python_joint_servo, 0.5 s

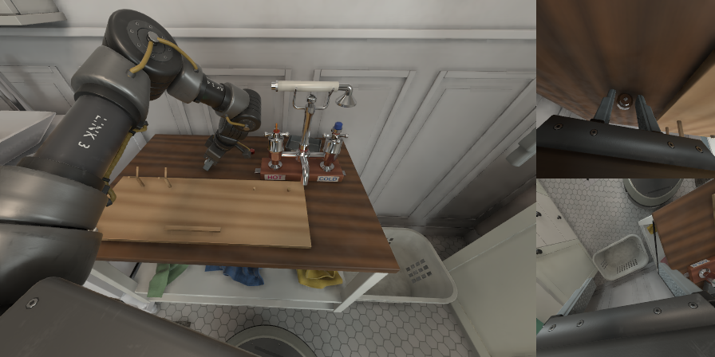R joints -27 147 43 96 -83 48 134, 473 -360 271, 0 0 -100, 0 100 0, 110. L joints 115 12 -145 86 -77 13 -120, 584 375 17, 1 58 -82, -100 2 0, 36. Torso joints 579. Base. Head 16 44. Camera 129 23 458, 69 20 -70, 28 -96 0
right.servo_j([-0.469, 2.557, 0.759, 1.683, -1.456, 0.834, 2.343])
right.gripper.move(0.110)
left.servo_j([2.014, 0.217, -2.524, 1.501, -1.340, 0.227, -2.103])
left.gripper.move(0.036)
torso.move(0.579)
base.move(0.000, 0.000, 0.000)
head.move(0.279, 0.771)

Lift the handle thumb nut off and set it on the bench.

right.servo_j([-0.468, 2.557, 0.759, 1.684, -1.456, 0.834, 2.344])
left.servo_j([2.062, 0.356, -2.471, 1.534, -1.250, 0.261, -2.173])
